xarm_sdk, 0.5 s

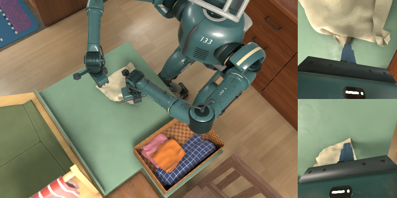R 501 -162 25, 0 1 -100, 0 -100 -1, 0. L 418 4 26, -1 -1 -100, -94 34 1, 0. Base. Camera 734 437 1212, -28 -31 -91, -79 61 4
right.set_servo_cartesian([500.7, -162.1, 24.6, -179.6, 0.1, 0.1])
right.set_gripper_position(0)
left.set_servo_cartesian([417.6, 3.8, 25.7, 179.4, -0.6, -109.8])
left.set_gripper_position(0)
base.move(0.0, 0.0, 0.0)

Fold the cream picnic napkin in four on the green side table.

right.set_servo_cartesian([504.7, -159.7, 21.5, -180.0, 0.0, 1.5])
right.set_gripper_position(3)
left.set_servo_cartesian([418.4, 2.1, 22.6, 179.5, -0.6, -109.8])
left.set_gripper_position(2)
